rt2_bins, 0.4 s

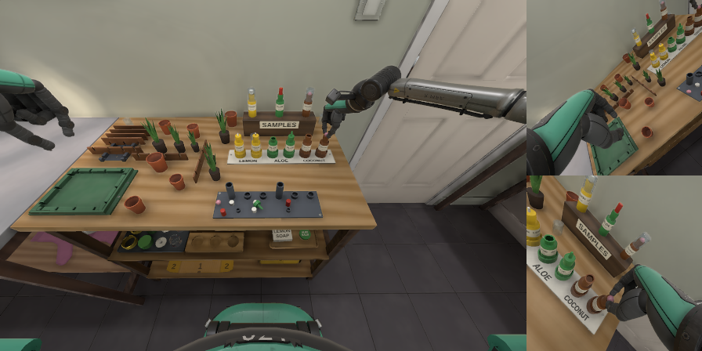R 643 -220 108, -1 0 -100, 96 27 -1, 3, tips 15 34 124, 16 59 126, 7 44 67, -10 42 59, -21 41 54. L 392 370 274, 0 0 -100, -98 18 0, 11, tips 14 -29 124, 15 -66 125, 7 -43 74, -10 -40 66, -21 -39 60. Base. Head 0 42. Camera 133 0 463, 66 0 -75, 0 -100 0

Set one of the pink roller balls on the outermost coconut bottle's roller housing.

0 128 128 129 128 128 128 246 128 123 129 128 133 129 128 128 128 128 128 128 128 128 128 128 128 128 128 128 128 225 128 128 128 128 128 128 128 128 128 128 128 128 128 128 128 128 128 128 128 128
